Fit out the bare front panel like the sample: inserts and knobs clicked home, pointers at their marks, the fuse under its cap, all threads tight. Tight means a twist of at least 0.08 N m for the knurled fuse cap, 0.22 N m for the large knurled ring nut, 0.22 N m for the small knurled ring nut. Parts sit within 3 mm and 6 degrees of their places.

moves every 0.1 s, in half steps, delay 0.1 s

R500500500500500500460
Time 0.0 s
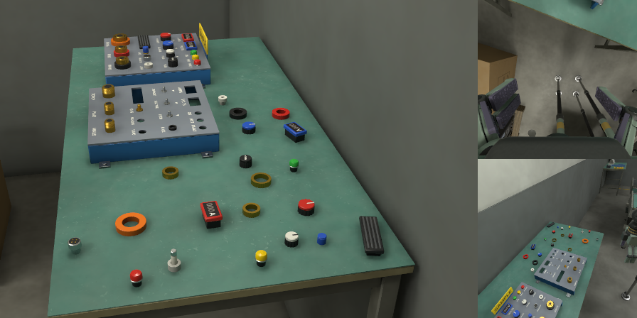C531 R366608520500600500548500412120e279574521

R505506495500496500460
R512512485500490500460
R526522471500484500460
R537528456500478500460e534498520
R549532441500476500460e549498528
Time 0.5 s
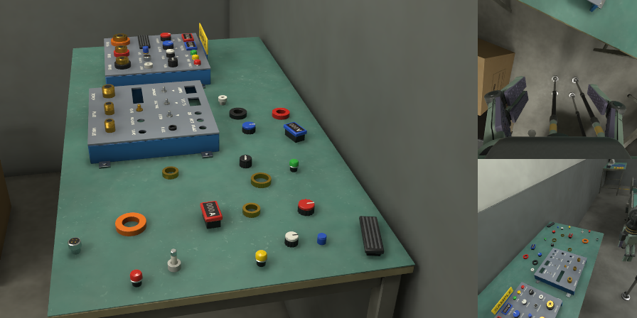C531 R370612515500600500556500417096e281572521

R556534432500474500460e566502536
R559536428500474500460e575496533
R561536429498476498463e583502534
R561536427498476498500e593508533
R561536425500474500500e605516534
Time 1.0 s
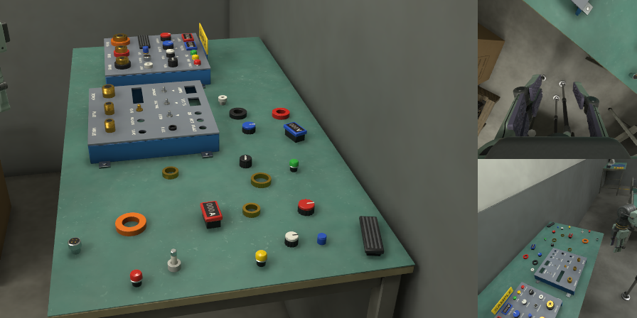C531 R385621497500600500574500432050e299571530

R561536427500474500500e613522529
R561536427498476498500e611516517
R561536429498476498500e610516509
R561538427500474498500e613514499
R561538429500474498500e614524493
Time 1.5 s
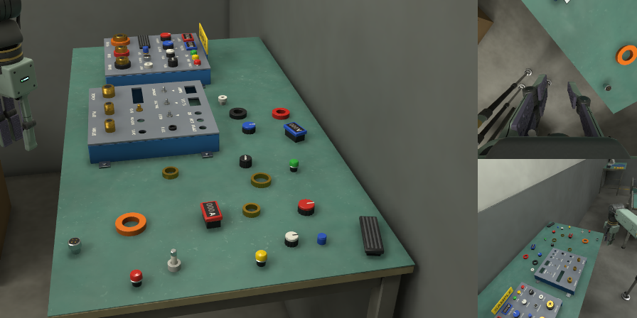C531 R403632475499600500588501453036e336576535

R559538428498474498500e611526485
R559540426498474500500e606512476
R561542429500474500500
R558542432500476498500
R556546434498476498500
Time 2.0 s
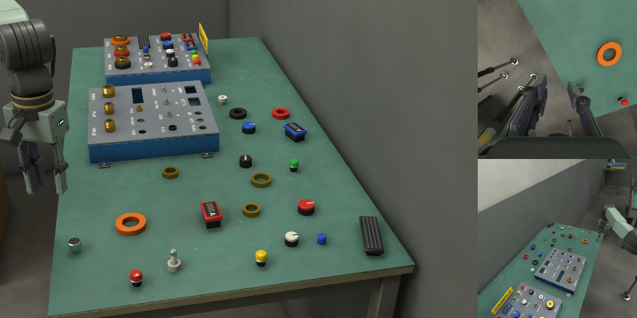C531 R419643455499600500597501475036e365578527

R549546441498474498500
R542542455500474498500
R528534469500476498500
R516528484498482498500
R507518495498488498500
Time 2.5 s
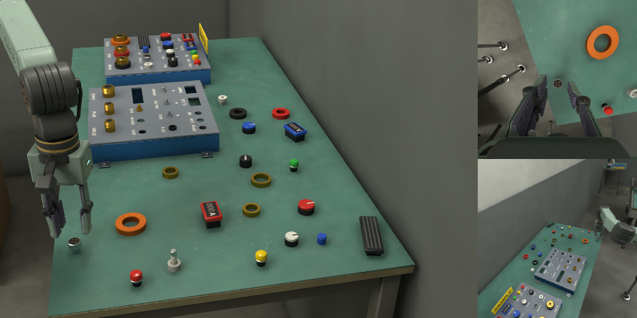C531 R428653444499600500600501495036e378579519

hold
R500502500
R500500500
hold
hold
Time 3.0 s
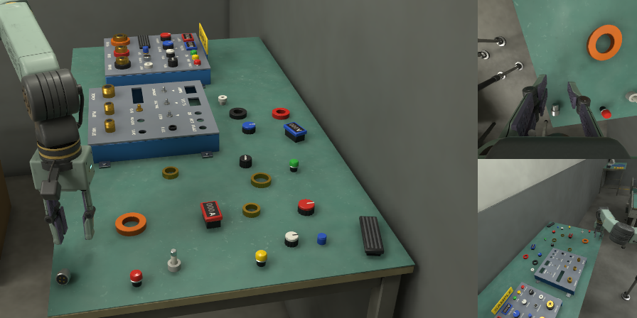C531 R428655444500600500600500499036e379580519

hold
R499490492
R498480480
R498478466
R499484454500498500500e533510474
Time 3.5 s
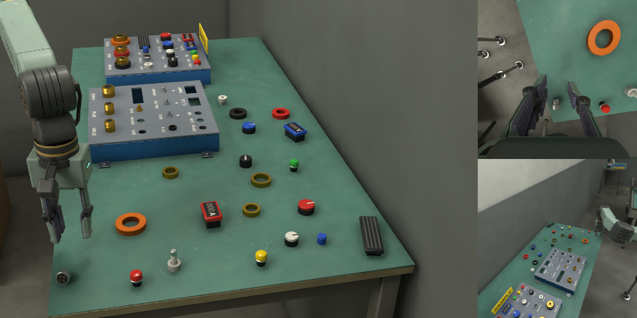C531 R428652441500600500600500499036e380579518

R498492445e541526473
R498500445e540520470
R498506447e536508466
R498512449500498500500
R497516461
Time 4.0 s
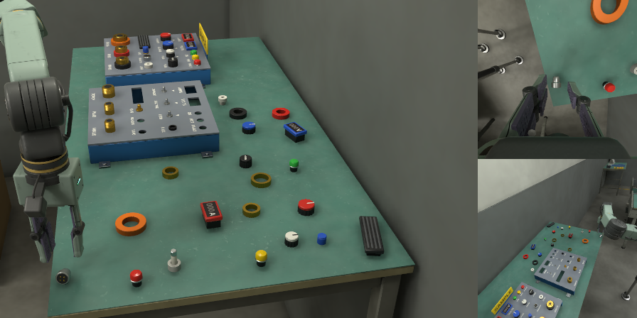C531 R427652427500600500600500500036e389582510

R498516480
R499512492
hold
hold
hold
R500520502510500499500
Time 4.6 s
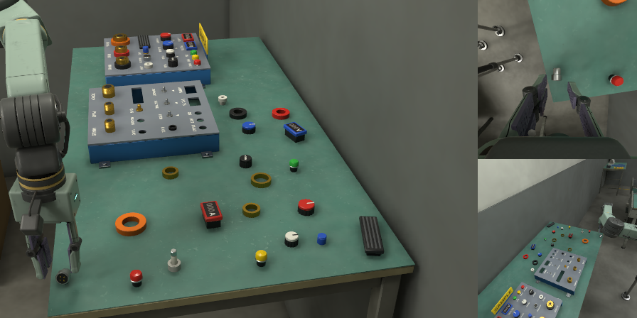C531 R427654423500600500600500500036e393583506

R500538502518500500500
R500540500514500500500
R500528500
R500514500
hold
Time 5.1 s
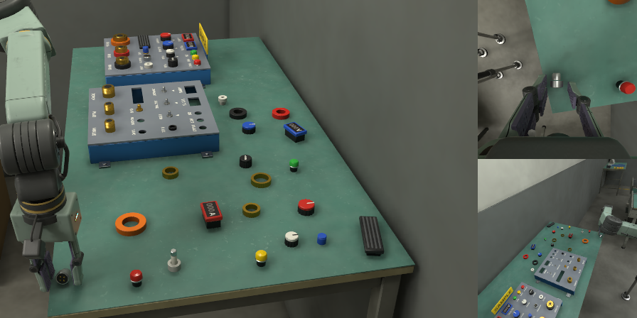C531 R427662423500600509600500500036e397584501

hold
R500500500500500500482
hold
hold
hold
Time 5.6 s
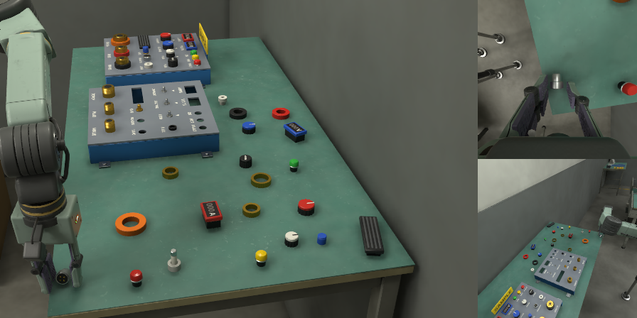C531 R427662423500600509600500500029e397584501

hold
R500500500500500500495
hold
hold
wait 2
R500482500498500500500
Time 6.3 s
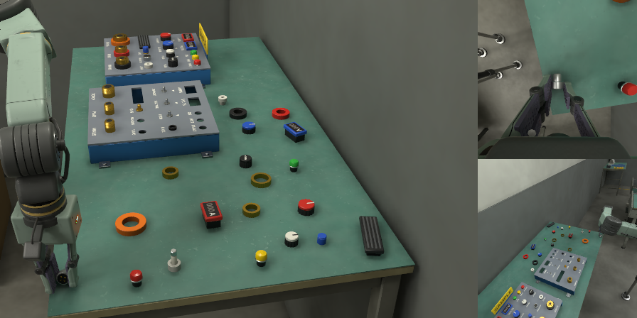C531 R427662423500600509600500500020e397584501

R500464500494500501500
R500446502484500500500
R502438504472500501500
R501448506468500500500
R502466504466500500500
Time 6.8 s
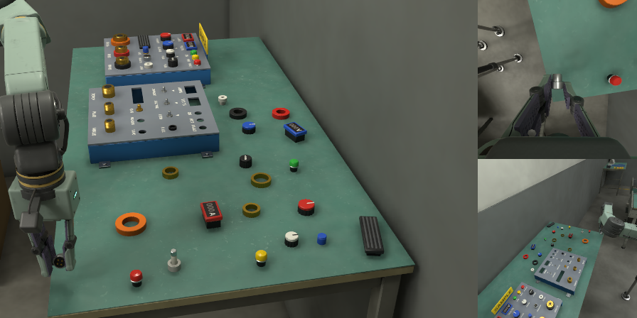C531 R427652424500600497600500500020e391583508

R506482503466500500500
R507494505466500500500
R507500505466500500500
R507500505464500500500
R507500505466500500500
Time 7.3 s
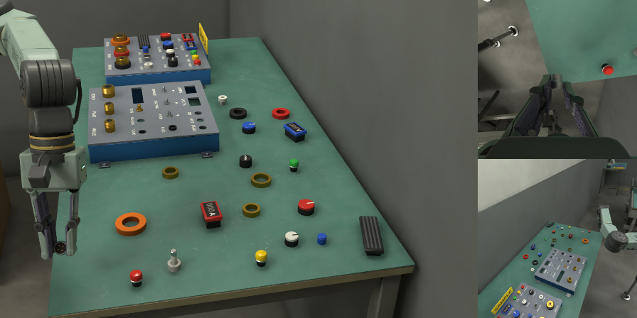C531 R429647425500593463600500500020e378599524

R507500507466500500500
R507500505468500500500
R507500505468500500500
R507500505466500500500
R507502507468500498500
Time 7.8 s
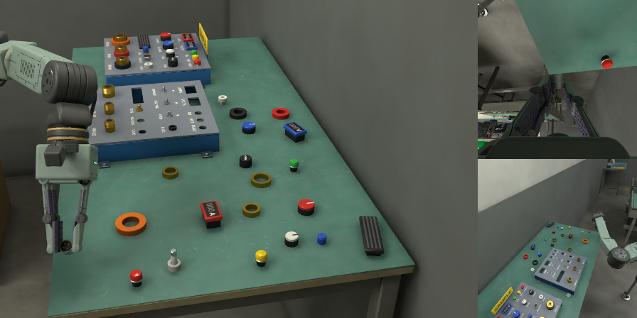C531 R430647426500579438600500501020e371615530

R507502505468500498500
R507502505468500500500
R507502505468500500500
R505506505468500500500
R504524502470500500500
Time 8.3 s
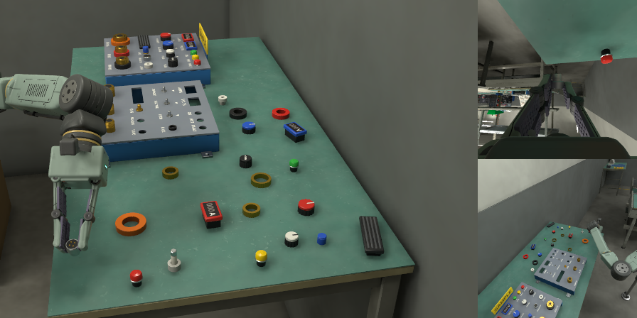C531 R432647428501557418600500501020e362635530

R504546502472500501500
R502562500478500499500
R500562502484500500500
R500540500492500499500
R500514500498500500500
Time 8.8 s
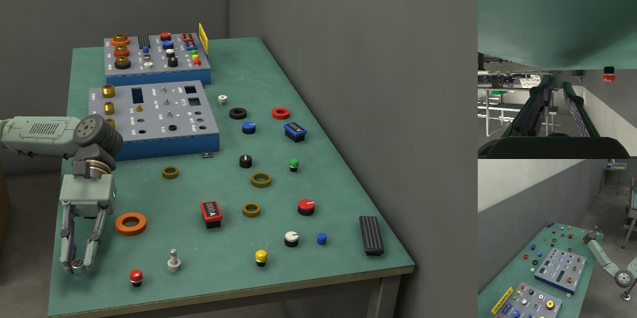C531 R433660428501535406600500501020e352657523

hold
hold
R500500500500500500516
hold
hold
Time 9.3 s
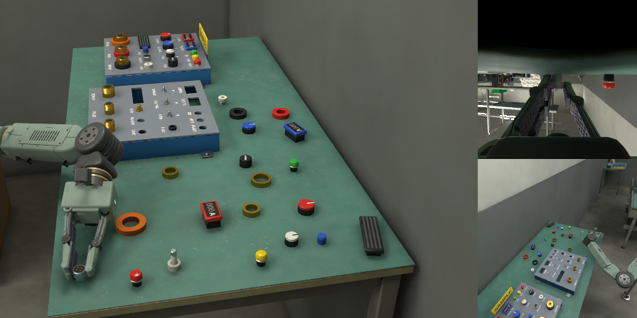C531 R433661428501535406600500501024e352657523

hold
hold
hold
R500492500504500500500
R500476500510500501500
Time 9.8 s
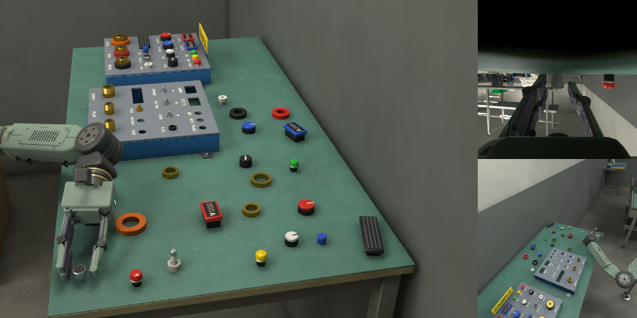C531 R433661428501535406600500501037e352657523

R500466498520500500500
R500464498530500500500
R498472496534500500500
R500484496534500500500
R500494496534500500500
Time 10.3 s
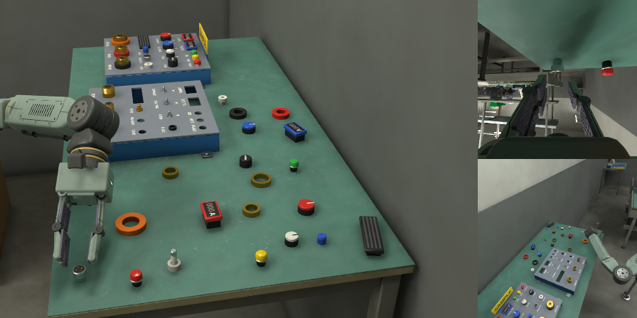C531 R433653428501553415600500501037e360641529

R500496496534500500500
R500496498532500500500
R498496496534500500500
R498498496534500500500
R500498496534500500500
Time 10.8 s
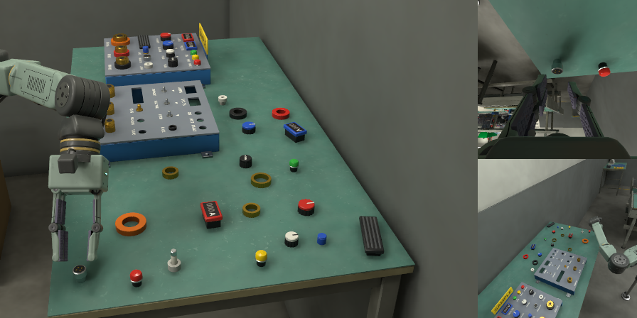C531 R433652427501577436600500501037e370620529

R500498496534500502500
R500498496534500502500
R500500498534500500500
R500504500534500500500
R500508500534500500500
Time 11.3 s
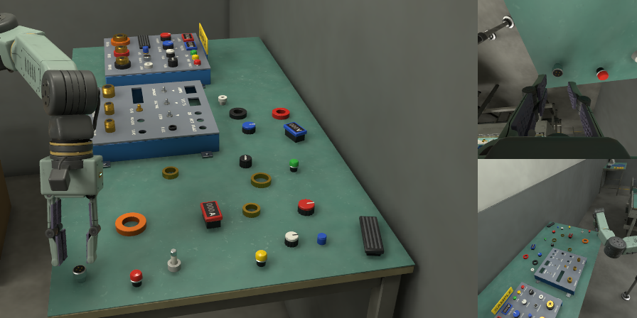C531 R433652426500593464600500500037e382601522

R500510500534500500500
R500510502534500500500
R500508502532500500500
R500506502524500499500
R500502502514500500500
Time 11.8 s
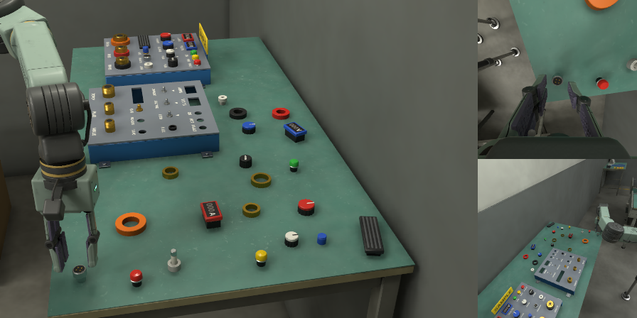C531 R433654426500600494600500500037e391587510

hold
R500500500
hold
R500500498498504500500
R500500500498510500500
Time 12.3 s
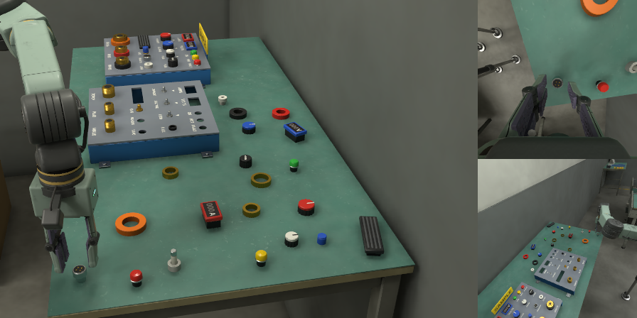C531 R433654426500600500600500500037e393585507

R500500500500518500500
R500502500500524500500
R500502500500526500500
R500502500500522500500
R500502500500516500500
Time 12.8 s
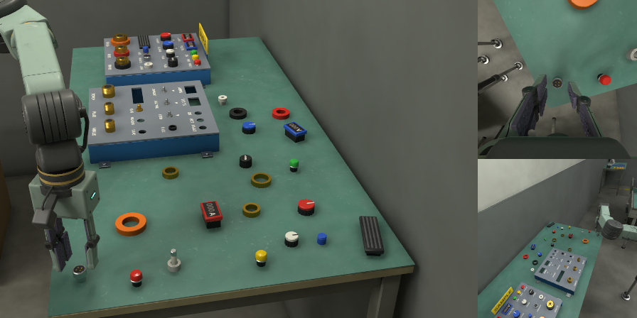C531 R433655426500600500598500481037e393586507

hold
hold
hold
R502506500
R502512500
R502516500
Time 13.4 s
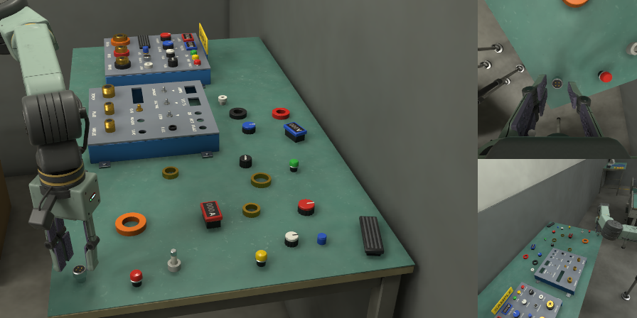C531 R433656426500600500597500477037e393588507

R500516500
R500516500
R500514500
hold
hold
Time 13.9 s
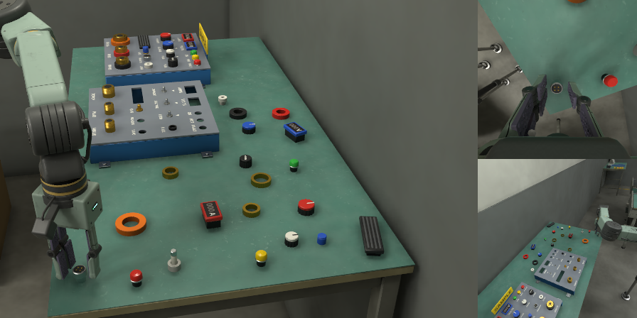C531 R434660426500600500597500477037e394589507

R500500500500500500482
hold
hold
hold
hold
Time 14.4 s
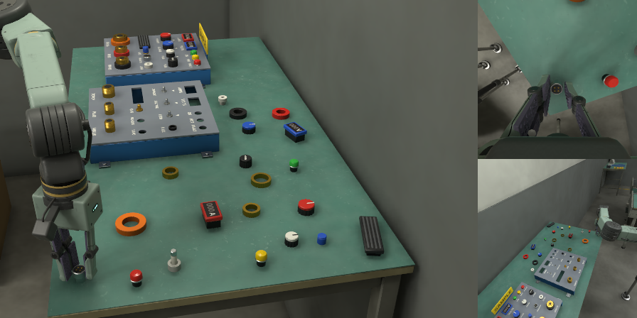C531 R434660426500600500597500477021e394589507

R500500500500500500496
hold
hold
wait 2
R500486504500498500500
R501472510500496500500
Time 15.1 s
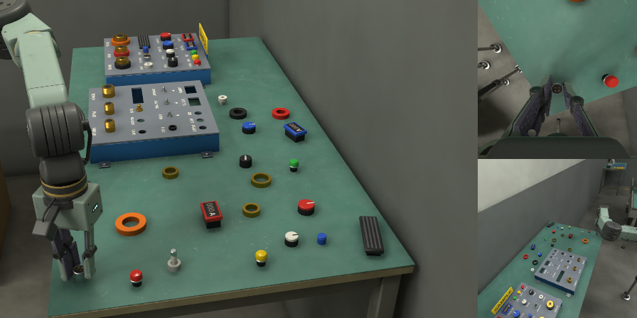C531 R434660426500600500597500477020e394589507

R502462532500492500500
R506458555500490500500
R507460577500492500500
R507464591500492502500
R509466598500490500500
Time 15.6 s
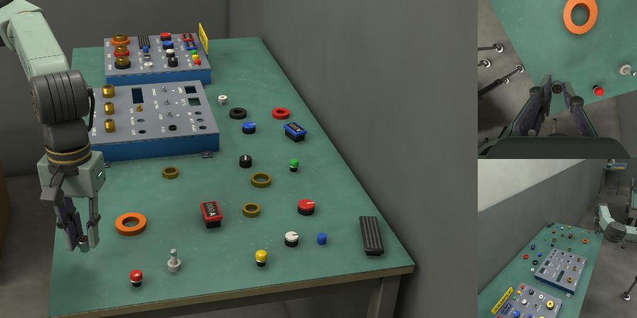C531 R434650437500600499599499483020e386585514

R508470600502490500500
R509474598502492500500
R508476600502490502500
R508478600500490500500
R508480602500492500500
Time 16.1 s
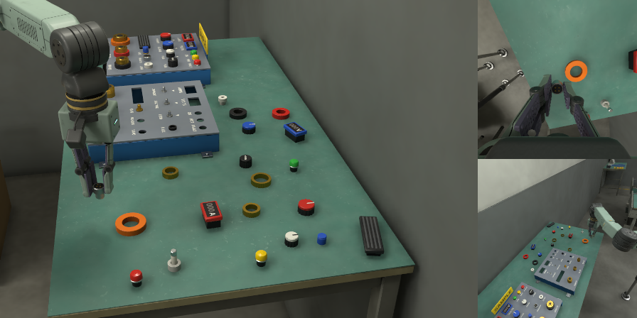C531 R437642467500600499600500493020e368583527

R508482602502492500500
R508484600502490500500
R508486600502490500500
R508486602500492500500
R508488602500492500500
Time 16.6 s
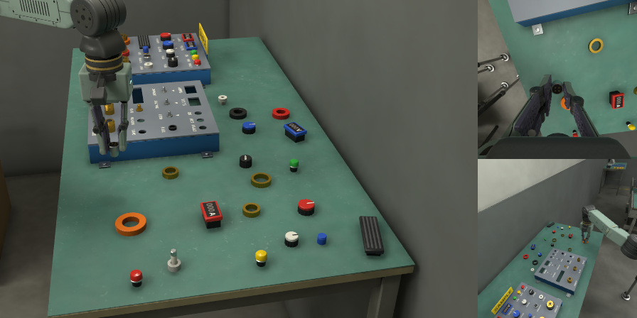C531 R439638491500600499600500500020e359584532

R508490602502490500500
R508492602502490500500
R508494602502492498500
R508498604502490498500
R508504604502490500500
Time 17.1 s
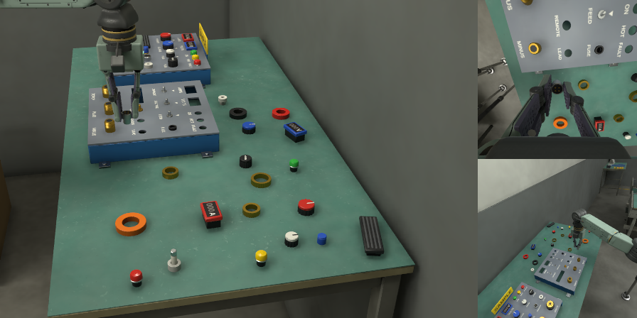C531 R442635522500600500600500509020e353585535

R509514594500492500500
R508524584502492500500
R506538555502490500500
R504544521502492498500
R502540502502494498500
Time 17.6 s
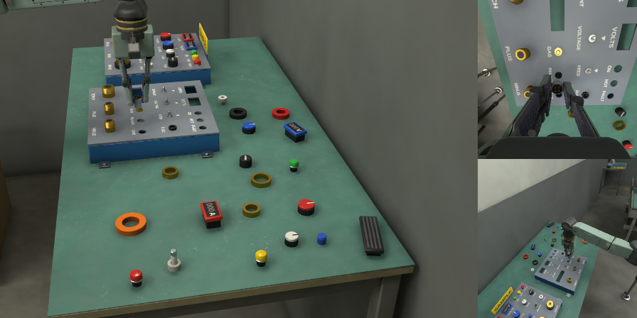C531 R443640542499600499599501517020e354589535

R500524500
R500512500
hold
hold
hold
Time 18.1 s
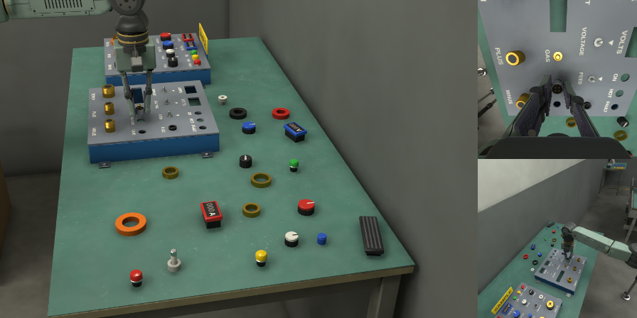C531 R443646542500600500598500520020e353592536

R502502496498502500490
R503506494
R502506496500502500500
hold
R500504500
R500508500
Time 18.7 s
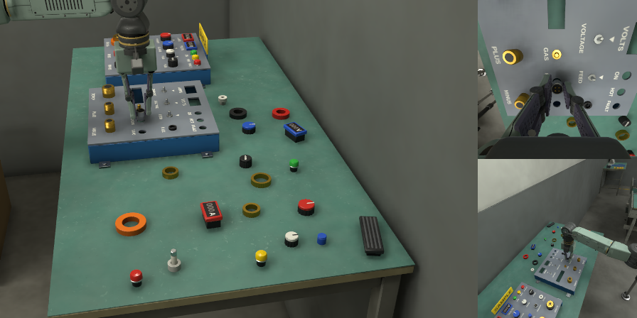C531 R444647542500600500598500518020e354592536

R500510500
R500512500
R500514498
R500512498
R500510498
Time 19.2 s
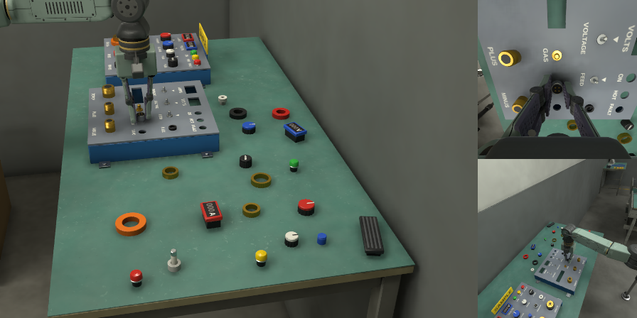C531 R444650542500600500598500518020e354594536

R500512498
R500516500
R500522500
R500526498
R500530498
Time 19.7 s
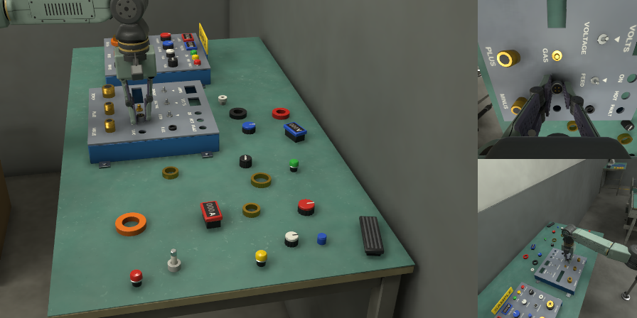C531 R444650542501600500598499518020e353594536

hold
hold
hold
R500518498
R500508498
R500502498
